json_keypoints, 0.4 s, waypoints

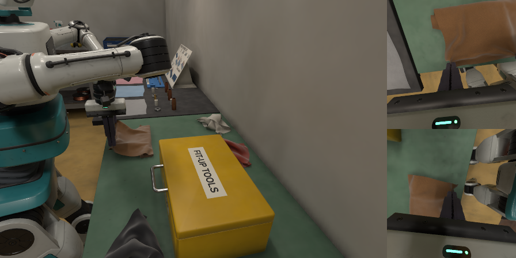R 264 24 65, 0 0 -100, -98 20 0, 2. L 299 217 68, 0 1 -100, -21 -98 -1, 2. Base. Camera 215 -765 511, 40 79 -46, 90 -43 3
{"right": {"points": [264.5, 24.1, 184.7, 275.3, 21.4, 64.7, 253.5, 25.9, 64.7]}, "left": {"points": [298.9, 216.2, 188.4, 296.4, 206.0, 68.3, 301.0, 227.9, 68.5]}, "base": [0.0, 0.0, 0.000]}

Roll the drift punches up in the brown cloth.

{"right": {"points": [260.7, 24.4, 161.7, 270.4, 22.2, 41.7, 250.8, 26.2, 41.7]}, "left": {"points": [295.8, 217.2, 162.7, 293.5, 206.9, 42.6, 298.2, 229.0, 42.8]}}
